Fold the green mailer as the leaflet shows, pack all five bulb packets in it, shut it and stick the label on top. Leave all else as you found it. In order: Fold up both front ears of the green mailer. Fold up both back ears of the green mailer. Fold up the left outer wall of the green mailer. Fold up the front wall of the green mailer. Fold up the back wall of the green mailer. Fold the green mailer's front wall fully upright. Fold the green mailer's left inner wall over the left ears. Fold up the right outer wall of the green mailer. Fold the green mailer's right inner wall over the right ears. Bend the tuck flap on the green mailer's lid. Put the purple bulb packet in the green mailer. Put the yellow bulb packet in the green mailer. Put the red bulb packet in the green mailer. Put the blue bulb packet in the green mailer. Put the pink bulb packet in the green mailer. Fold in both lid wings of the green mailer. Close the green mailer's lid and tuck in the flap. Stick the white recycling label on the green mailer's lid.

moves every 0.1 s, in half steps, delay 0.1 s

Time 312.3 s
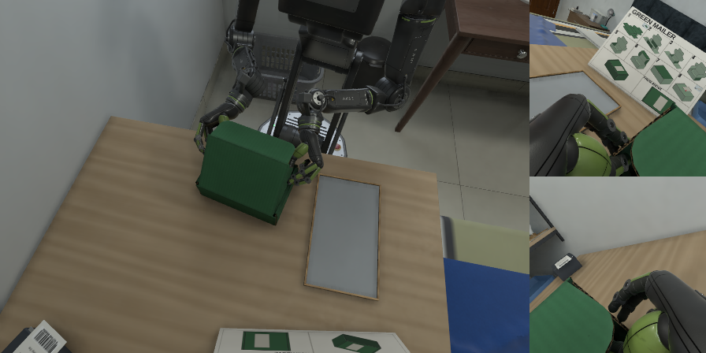C563 R465673356500541409400499499029t516526624i524571624m507567625r490541561l479540555e481676472 L519674335435542437431500572000t515464624i524448626m506450623r490457556l478458551e600674411

R502498510500498500500t499499501i500498501m500502501r500499503l500500504
R505500529503496499500r500500502
R504498546t500496500i500503500m500504500r500500502
R496492554501498498500t500497500r500501501
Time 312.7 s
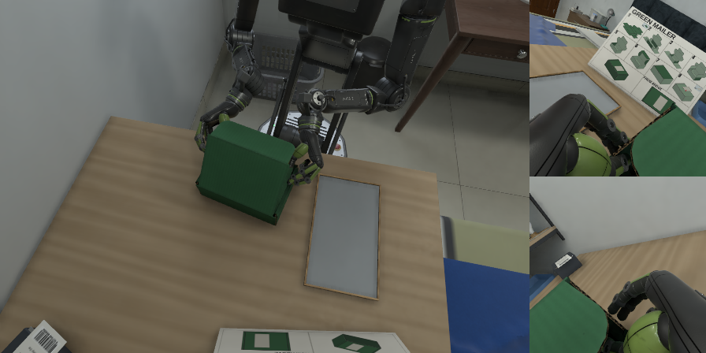C563 R466673358502542409400499498029t515525625i524568626m507569626r490539564l478539559e480676474 L519674335435542437431500572000t515464624i524448626m506450623r490457556l478458551e600674411

R481486556t500494500i500507500m500506500r500501501e476492553
R463478556t500495500r500501501e463486553
R458472548501500503500t500493500i500507500m500506500e457482546
R467468535504494506500
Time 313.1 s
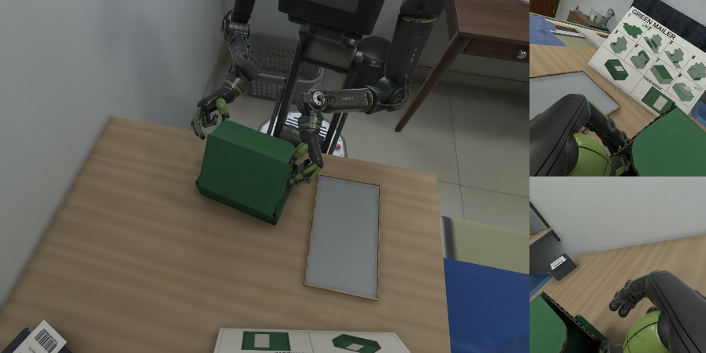C563 R461669371503542410400500497041t515519624i524575626m507575626r490540565l478539559e473674488 L519674335435542437431500572000t515464624i524448626m506450623r490457556l478458551e600674411

R479468521508488511500t500495500i500504500m500505500
R488470510513484520500
R495472502515480523500t500496500i500504500m500504500
R499472497517478524500
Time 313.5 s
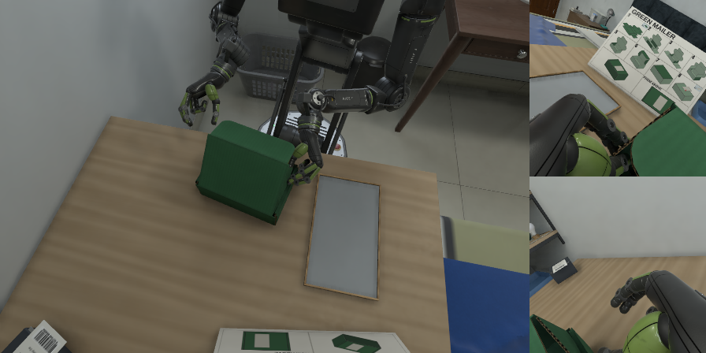C563 R457664375506548412401492489051t515514624i524579626m507580626r490540566l478539559e465670490 L519674335435542437431501572000t515464624i524448626m506450623r490457556l478458551e600674411

R502470496516476526500t500496500i500504500m500503500
R503470495514476525500e438462489
R505470494515476523500t500496500i500503500m500503500e440460486
R505470494517478524500e444460481
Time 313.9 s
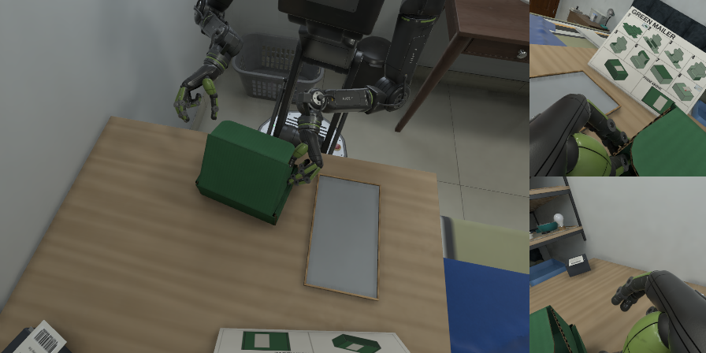C563 R457659375510559420407476471058t515510624i524584626m507583626r490540566l478539559e452663489 L519674335435542437431501572000t515464624i524448626m506450623r490457556l478458551e600674411

R506470492516478526500t500497500i500504500m500504500
R509472491516476526500i500503500
R510474489517476524500t500497500i500504500m500504500
R510474489515478523500
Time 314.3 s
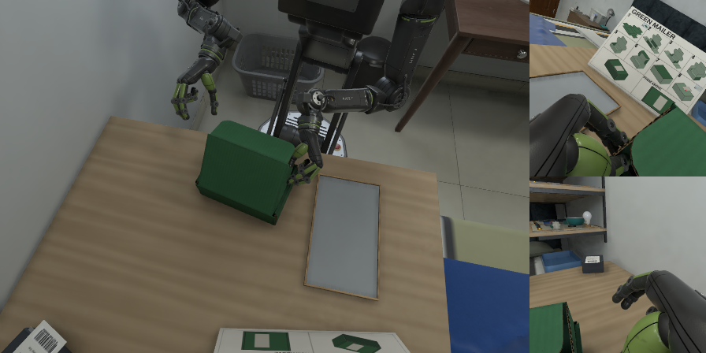C563 R458653373511572431421464450066t515507625i524588626m507587626r490540566l478539559e440653482 L519674335435542437431501572000t515464624i524448626m506450623r490457556l478458551e600674411

R512476486515478523500t500496500i500503500m499504500
R515476483519476521500
R520476478523478516500t500496500i500503500m500503500
R523476471527480509500
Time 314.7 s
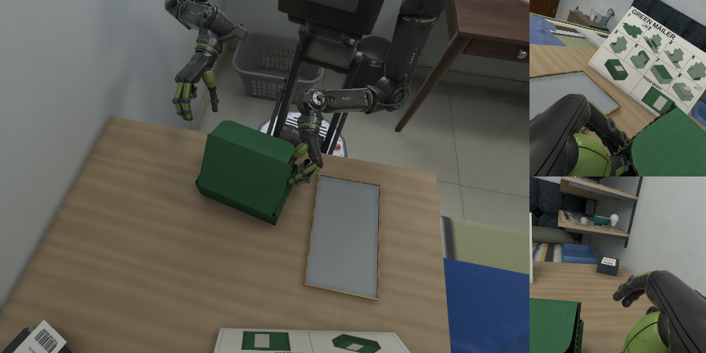C563 R461648370509582443437460433073t515503625i524591626m506591626r490540566l478539559e434646473 L519674335435542437431501572000t515464624i524448626m506450623r490457556l478458551e600674411

R529478465531482504500t500497500i500503500m500503500
R533482461532482503500
R537486458532482503500t501497500i500503500m500503500
R538488459531482504500
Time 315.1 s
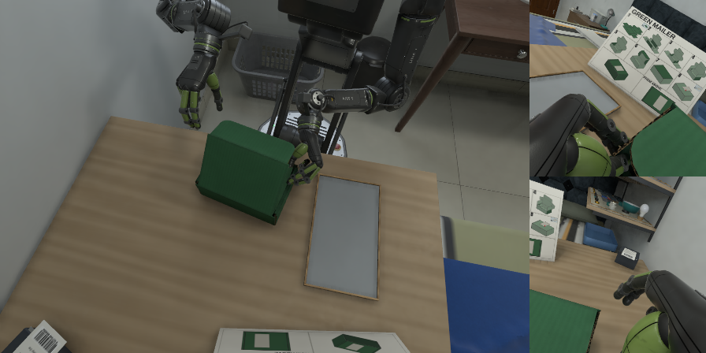C563 R467645363512593465449476418080t514500625i524594626m506594626r490540566l478539559e435641454 L518674335435542437431501572000t515464624i524448626m506450623r490457556l478458551e600674411

R539488457531482504500t500497500i500503500m500503500
R539490457532482503500
R539490457532482503500t500497500i500503500m500504500 Li497509496m500500501
R537490456531482504500
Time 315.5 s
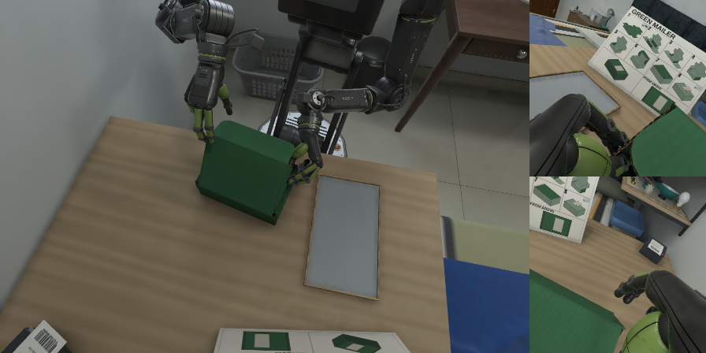C563 R475644355513599490461496408086t515496625i524597626m506597626r490540566l478539559e441635434 L518674335435542437431500572000t515464624i524449626m506450623r490457556l478458551e600674411

R537492456531482504500t500497500i500503500m500503500
R539492457531482504500
R539492457531482504500t500497500i500503500m500503500
R539492457531482504500e553440433
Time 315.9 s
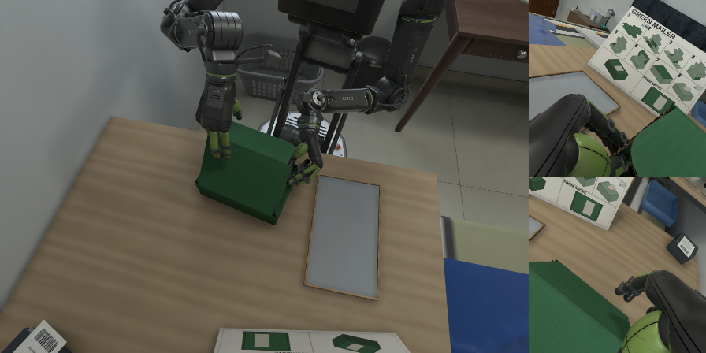C563 R482642347511599513472515405093t515493624i524601626m506600626r490540566l478539559e449627421 L518674335435542437431500572000t514464624i523449626m506450624r490457556l478458551e600674411

R533494465527486504500e546442447
R517494484e525466472
R504496497502498501500 Lt500486496m500501499
hold
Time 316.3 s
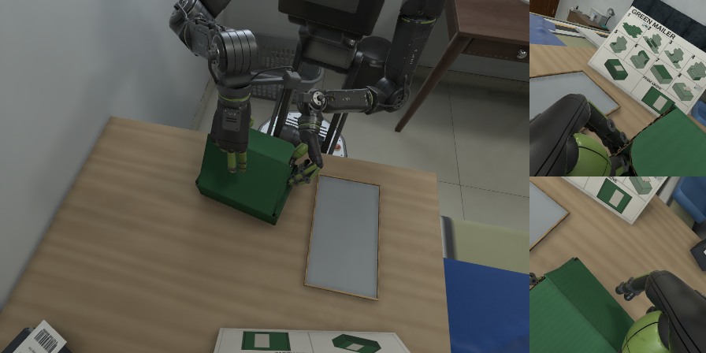C563 R488641340506595532481533407096t515492624i524603625m506603626r490540566l478539559e458617411 L519674335434542437431500572000t514465624i523449626m506450624r490457556l478458551e600674411

hold
hold
R499520511498502499500t500501500i500499500m500499499e486508511
R496542521t500504500i500496500m500496499e473516522
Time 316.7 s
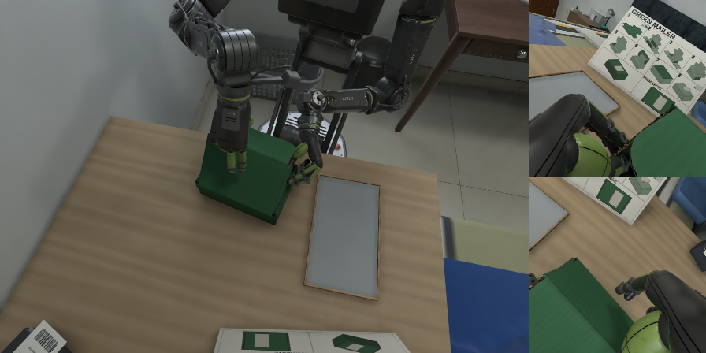C563 R488641341506595532482532407096t515491624i524603625m506603626r490540566l478539559e458617411 L519674335434542437431500572000t514465624i523449626m506450624r490457556l478458551e600674411

R496550527498502499500t500507502i500498501m500498500e473526527
R497544523497502501500t500505500i500497500m500495500
R500538518497502501500t500505500i500496500m500494501
R501528512493502501500t500507499i500491499m500490500
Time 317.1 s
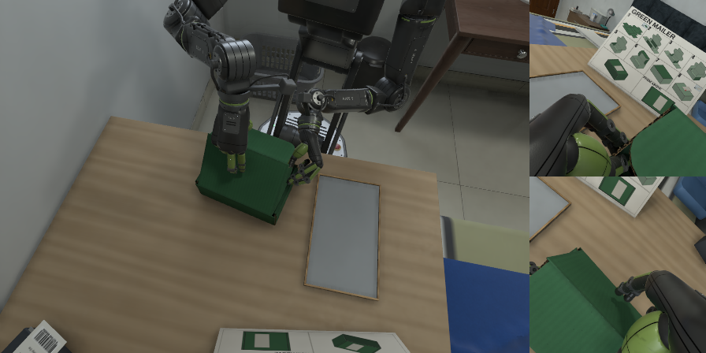C563 R487651345506595530480531407088t515497625i524600626m506599625r490540566l478539559e453622416 L519674335435542437431500572000t514465624i523449626m506450624r490457556l478458551e600674411

R502520510482500505500t500503499i500492499m500495500
R502516510472500506500t500504500i500493500m500495500
R501514507468500506500t500498500i500501500m500495500
R502514505468500506500
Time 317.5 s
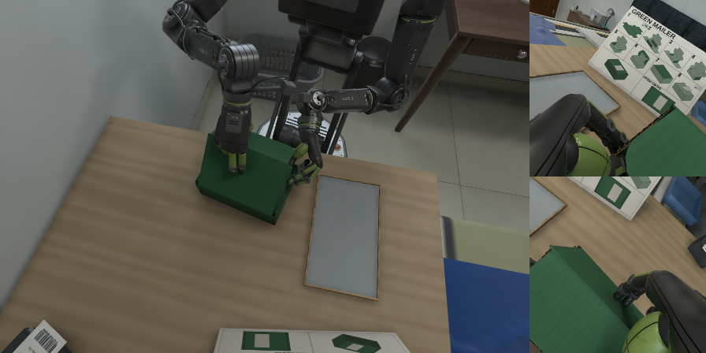C563 R487656346504598518479518404074t515502624i524591625m506591625r490540566l478539559e449627421 L519674335434542437431500572000t514465624i523449626m506450624r490457556l478458551e600674411

R501512503467500508500i500502500m500495500
R499510502465500507500m500490500
R498510499465500507500t500510501i500495501m500497500
R496510498468500506500t500510501r500500498l501500498 Lt502485495i499508497
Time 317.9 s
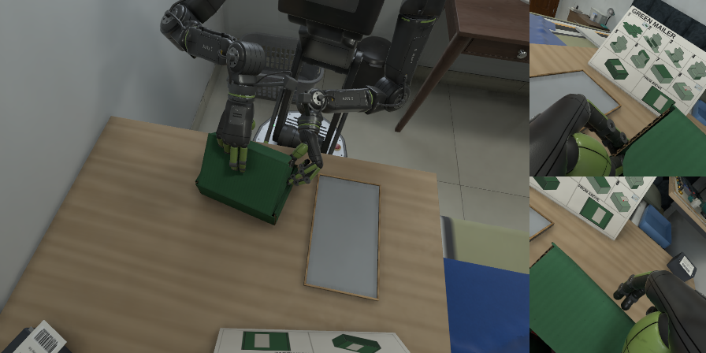C563 R487659345498599490478490403073t515499624i524592625m506581626r490540565l478539559e444635431 L519675335434542437431500572000t514465624i523449626m506450624r490457556l478458551e600674411

R498510499480500504500t501511500i500495500m500501499
Rt501508500r500500498l500500497
Rt501507500i500498500
Rt500508500i500497500m500497500
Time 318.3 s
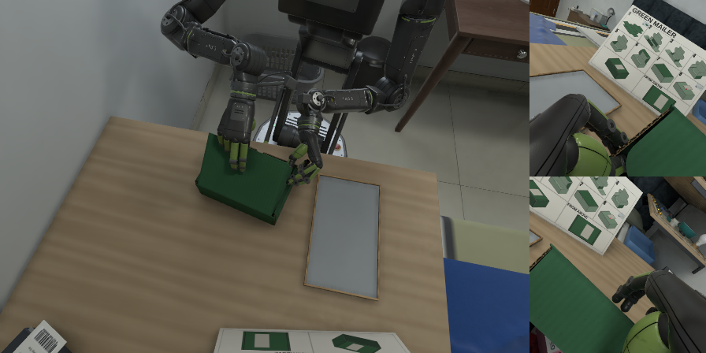C563 R486659345495598479479478405064t515505624i524586626m506582625r490541563l479539557e443637433 L518675335435542437431500572000t514465624i524449626m506450623r490457556l478458551e600674411

hold
Rt500508500i500497500
Rt500508500i500497500m500497500
Rt500508500
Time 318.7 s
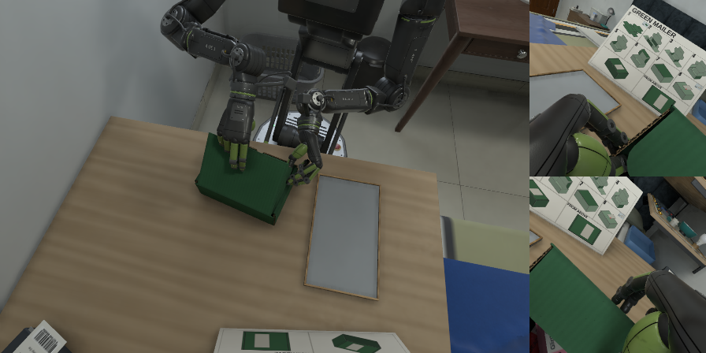C563 R486660345495598479479478405059t515508624i524583626m506579625r490541561l478539556e443637433 L518675335435542437431500572000t514465624i524449626m506450623r490457556l478458551e600674411

Rt500508500i500497500m500497500
Rt500509500m500498500
Ri500497500m500498500
Rt500509499i500497499m500498500
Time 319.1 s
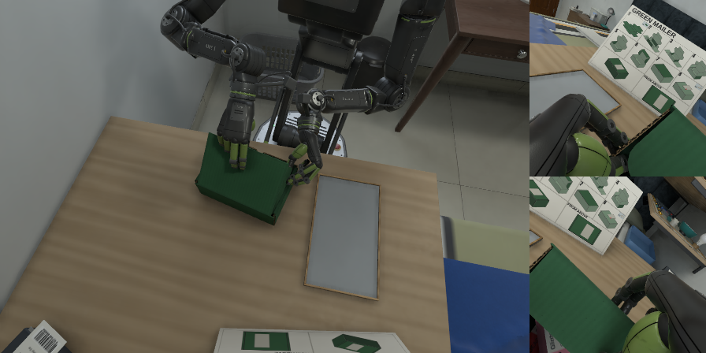C563 R486660345495598479479478405052t515510625i524580626m506576625r490541561l478539556e443637433 L518675335435542437431500572000t514465624i524449626m506450623r490457556l478458551e600674411

Rm500497500
Rt500509499i500497499m500497500
Ri500497500m500497500
Rt500508499
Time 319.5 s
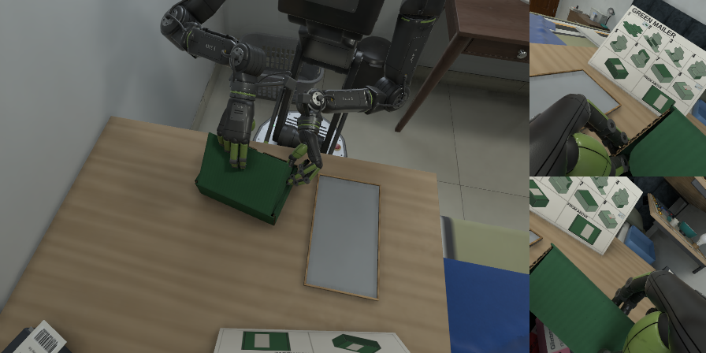C563 R486660345495598479479478405048t515513624i524577625m506574625r490541561l478539556e443637433 L518675335434542437431500572000t514465624i524449626m506450623r490457556l478458551e600674411

Ri500497500m500496499
Rt500508500r499500500l501501499
Rr499500499
Rl500501498 Lt503485495
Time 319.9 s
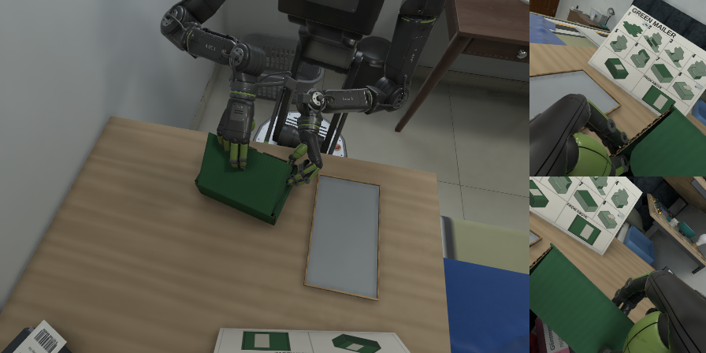C563 R486660344495598478479478405045t515515624i524576625m506573625r490541561l479540556e443637433 L518675335434542437431500572000t514465624i524449626m506450623r490457556l478458551e600674411

Rt501506500m500497500r500501498
Rt501503500i500498500
Rt501502500i500499500m500498500 Lt502486495i498507497
Rt500501500r500499501l501500501 Lt501494498i499503499
Rr500499502l501499502 Lt500501500i500499500m500499500
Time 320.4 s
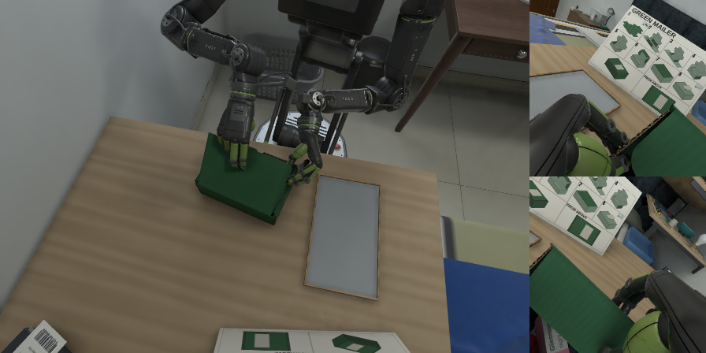C563 R486660344495597478479477405045t515516625i524577625m506573625r490542559l478541554e443637433 L518675335434542437431500572000t514465624i524449626m506450623r490457556l478458551e600674411

Ri500499500r500499503 Lt500503500i500497501m500497500
Rt501501500r500500503l500499502 Lt500504500i501494501m500495500
Rm500499500 Lt501511500i500482500m500486501r500501502l500501501
Lt501509500i500480498m500486502r500502506l501502505
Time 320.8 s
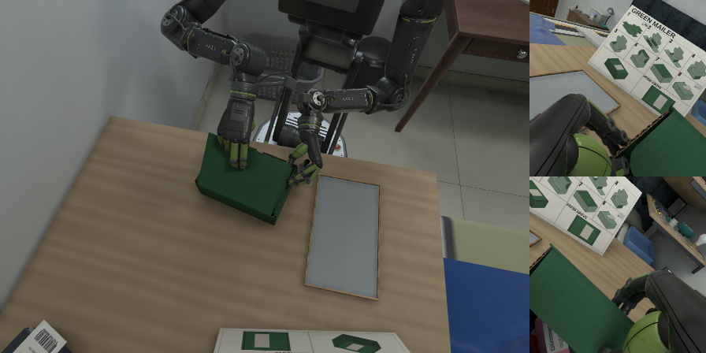C563 R486660345495597478479478405046t515515625i524577625m506573625r490541561l479539556e443637433 L518674335434542437431500573006t514468624i524447626m506447623r490457556l478458551e600674411

Ri499500500r500500502l501500501 Lt501503500i499487497r500501504l500502504
Li499496499r500502506l501502504
Lr500501505l501501504
Ri500499500r500500502l500500501 Lt500501500i500501501m500497500l501500504
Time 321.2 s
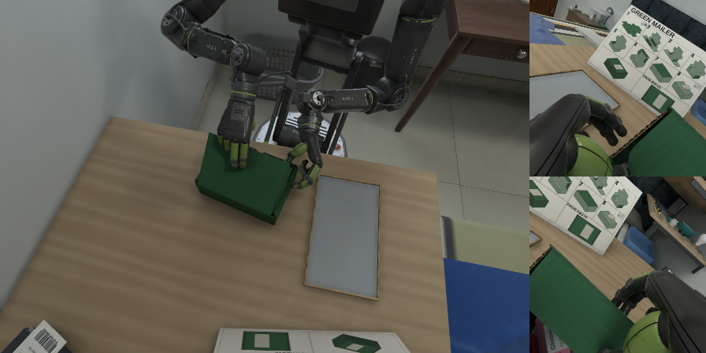C563 R486660345495597478479478405047t515514625i523577625m506574625r490541562l479539557e443637433 L518675335434542438431500573027t515475624i524431625m506434625r490459561l478460555e600674411

Rt500502500 L511498510t500501500
L525496526t500503500i500498500m500497500r500500501
Rm500498500 L535494533i500498500m500498500l500500501
Rt500503499 L539492530i500498500m500498500
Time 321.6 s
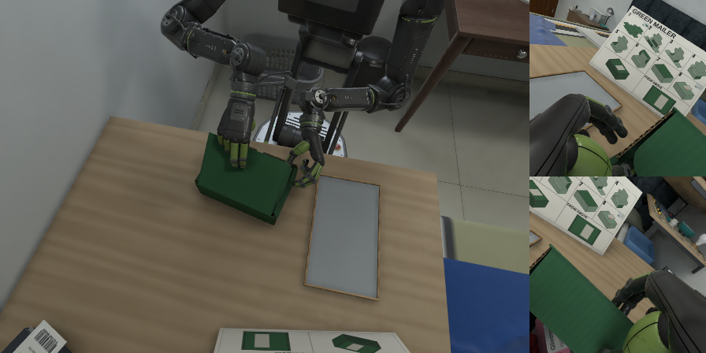C563 R486660345495598478479478405047t515514625i523577625m506574625r490541562l479539558e443637433 L521674337434542438431500573029t515475624i524431626m506431625r490459565l479461559e603675412

Rm500498499 L548488520t500504500i500496500m500496500e547498510
Rr500500501l500500499 L559480507t500502500i500498500m500498500e557492502
Rt500504500 L568476498t500507500i500493500m500493500e560488501
Rt500506500i500498500m500498500 L568476498e562486502
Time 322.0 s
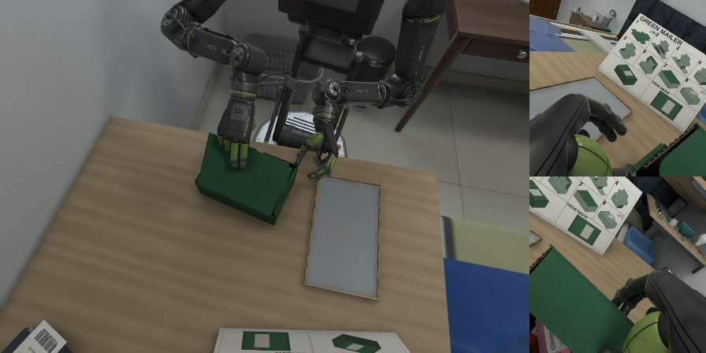C563 R486660345495598478479478405047t515513624i523577625m506573625r490541562l478539558e443637433 L533671342434542438431500573036t515479624i523427626m506427625r490460566l478461560e616674415

Rt500508500m500497500r500500499l501501499 L547482499
Rl501501498 L521492499
Rt500506500m500497499r500501498
Rt500504500 L499498502
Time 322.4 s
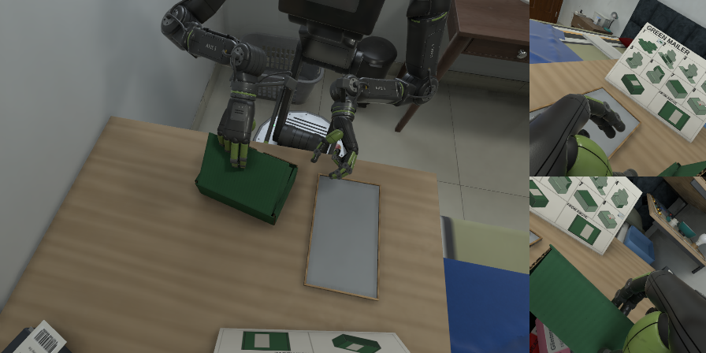C563 R486660345495597478479478405045t515515624i523576625m506573625r490541561l479540556e443637433 L541668341434542438431500573047t515484624i524422626m506422625r490460566l478461560e622672416

Rt500503500i501500500m500498500r499500500
R500506504496500503500r500499501l500500501
R506518514485500508500t500503500m500499500r500499502
R509530522474500512500t500502500r500500502l500499501e496530536
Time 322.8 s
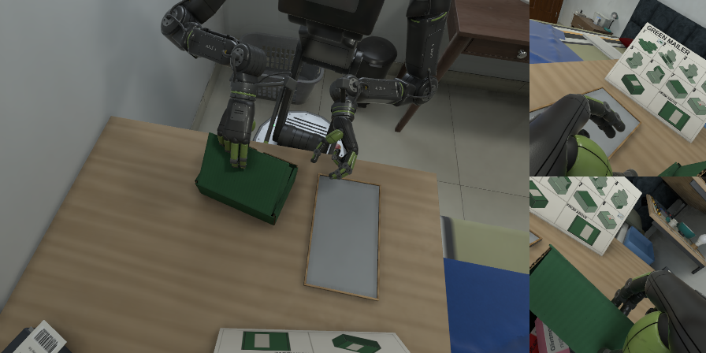C563 R486660345495597477479476405046t515514625i524576625m506573625r490541561l479540556e443638434 L541668341434542438431500573047t515484624i524422626m506422625r490460566l478461560e622672416

R511534523471500514500r500500502l500499501e497534541
R509536522471500514500t500502500r500500501l500500501e504538542
R508536520469500514500t500501500m500499500r500500499l500501500e508542542
R509538518469500514500t500498500i500502500m500502500r500500499l500501499e511540541
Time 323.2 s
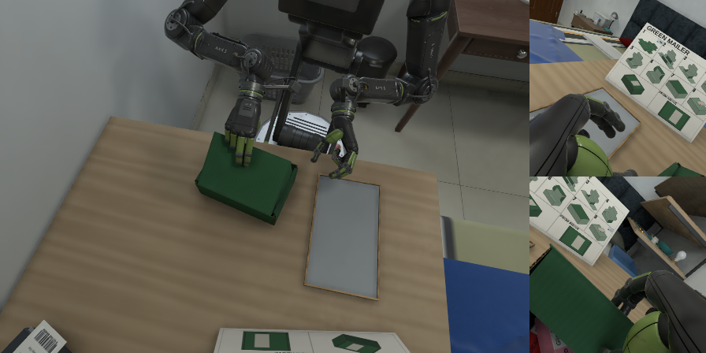C563 R488667349484588455483453413047t515514625i524577625m506573625r490541562l478540557e443647444 L541668341434542438431500573047t515484624i524422626m506422625r490460566l478461560e622672416

R506536514471500514500
R505534512473500513500
R504532509476500513500t500499500i500502500m500502500
R503528508480500508500r500500501
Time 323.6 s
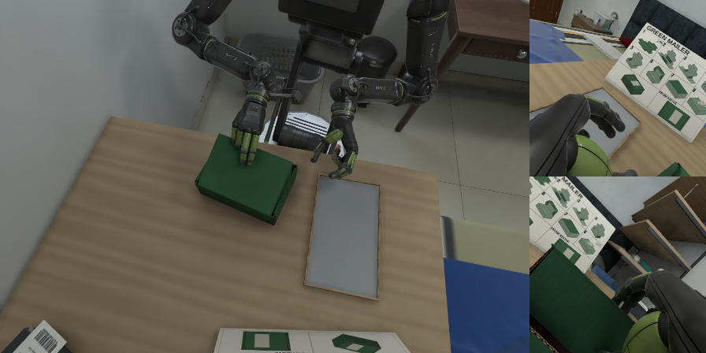C563 R489672351476575438489435425052t515511625i524579625m506576625r490541561l478540556e446653451 L541668341434542438431500573047t515484624i524422626m506422625r490460566l478461560e622672416

Rr500499501
R496520498497500501500r500498506l501499504
Rt500507500i499496500m500495499r500499504l501499503
Rt500509500i499495500m500494499r500500502l501499501
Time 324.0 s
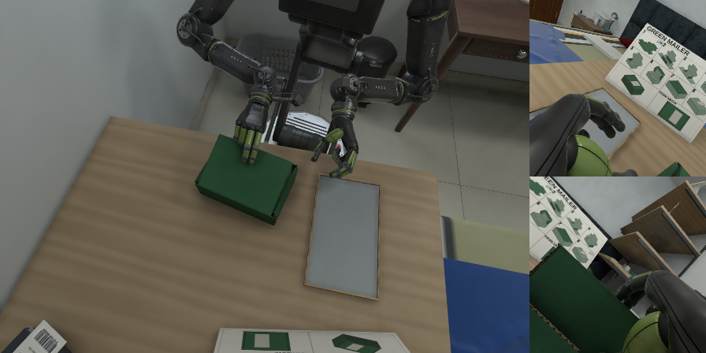C563 R490674352475570433491429430056t515510625i524582626m506579626r490540563l478540558e447655453 L541668342434542438431500573047t515484624i524422626m506422625r490460566l478461560e622672416

Rt501506500i499494500r500501499l500500498
Rr500501498
R496512496503502499500t502503500i500496500m500496499
R495506497514500494500t501501500i500499500m500499500r500500501l500500501
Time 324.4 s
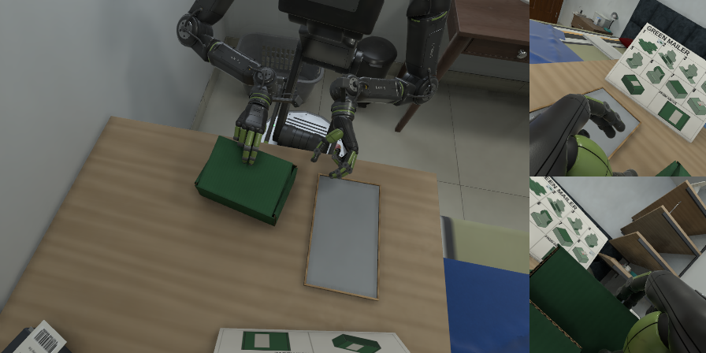C563 R490674352475570433491429430053t514513625i524582626m506578626r490541563l478539557e447655453 L541668341434542438431500573047t515484624i524422626m506422625r490460566l478461560e622672416

R496498500527498487500t500499500i500501500m500501500
R495490502533496483500e477468479
R496488504533496483500i500501500e476464477
R497486505533496483500
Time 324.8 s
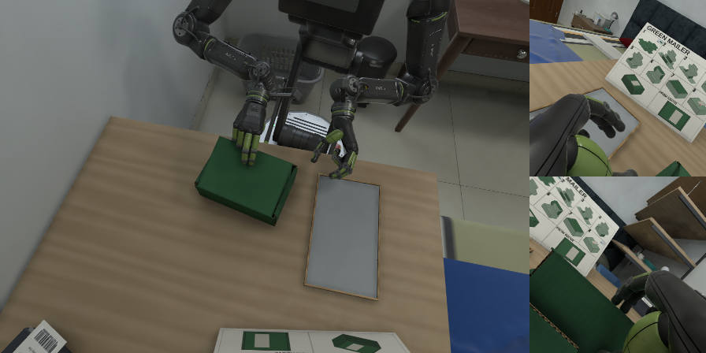C563 R490673353484584447486445417057t514510625i524583626m506580626r490541564l478539558e443649449 L541668341434542438431500573047t515484624i524422626m506422625r490460566l478461560e622672416

R497486505535496484500t499497500i500504500m500503500
R498488508538494487500t499496500i500505500m500503500
R501494512538492492500t500494500i500507500m500508500
R500502513536492495500t501495500i500505500m500508500r500500501l501500501
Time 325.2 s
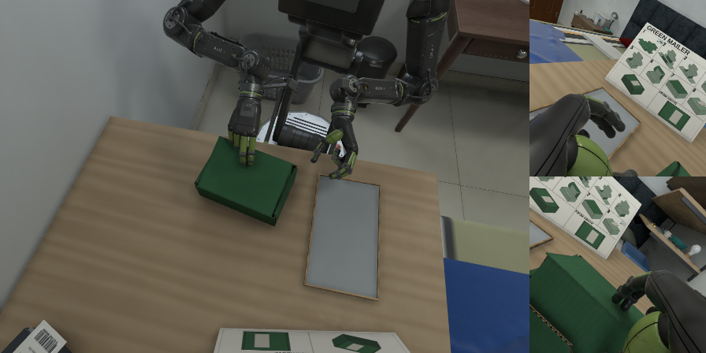C563 R490672354494594467484467407063t514509625i524587626m506585626r490541564l478539558e440644445 L541668341434542438431500573047t515484624i524422626m506422625r490460566l478461560e622672416

R501508516533490496500t501493500i500507500m500510499
R504516520526490497500r500500502
R505522521517490497500t501495500i499504500m500506499
R506526519
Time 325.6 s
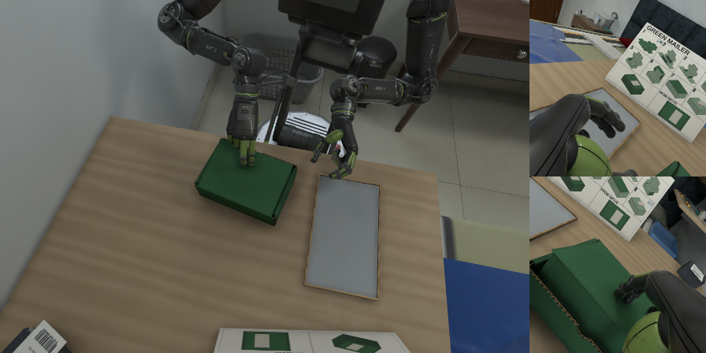C563 R490673358498599489490489401081t514501625i524597626m506597625r490541565l479539559e439639441 L541668341434542438431500573047t515484624i524422626m506422625r490460566l478461560e622672416

R505524513
R504518509t500506501i500496501m500495501r500500499e498500504
R504512506t500514501i500492501m500490501r500500497l500500498e497498501
Rt501523500i500488501m500485501
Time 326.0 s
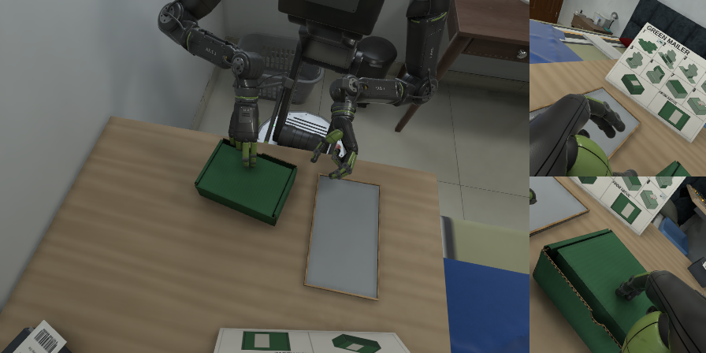C563 R491678361499600492493492401082t515501625i523597626m506600625r490541566l479539559e439640443 L541668341434542438431500573047t515484624i524422626m506422625r490460566l478461560e622672416

Rt501520499i500490501m500487500r500500497l501500497
R500502504503500499500t500487499i501503499m500499501r500500502l500500502
Rr500500502l500500502
Ri501507498m501507500
